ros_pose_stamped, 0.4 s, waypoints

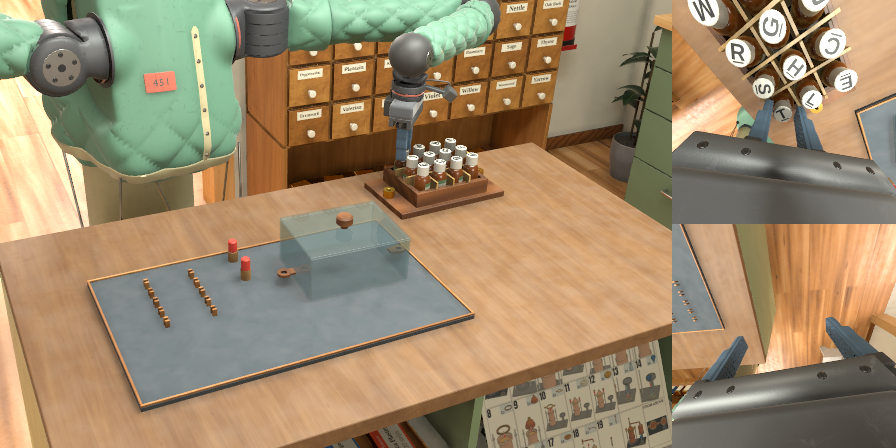R 598 -619 283, 0 0 -100, 0 -100 0, 110. L 512 337 92, 0 0 -100, 63 -78 0, 31. Base. Camera 1794 -727 861, -71 50 -50, 56 83 4
right_pose: {position: {x: 0.5979, y: -0.6191, z: 0.2834}, orientation: {x: -1.000, y: 0.000, z: 0.001, w: 0.001}}
right_gripper: {position: 0.1100}
left_pose: {position: {x: 0.5116, y: 0.3365, z: 0.0922}, orientation: {x: -0.943, y: -0.332, z: 0.000, w: 0.000}}
left_gripper: {position: 0.0305}
base: {forward: 0.0000, left: 0.0000, turn_left: 0.000}

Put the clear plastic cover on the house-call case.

right_pose: {position: {x: 0.5978, y: -0.6190, z: 0.2835}, orientation: {x: -1.000, y: 0.000, z: 0.002, w: 0.000}}
left_pose: {position: {x: 0.5151, y: 0.3305, z: 0.1227}, orientation: {x: -0.943, y: -0.332, z: 0.000, w: 0.000}}
left_gripper: {position: 0.0505}
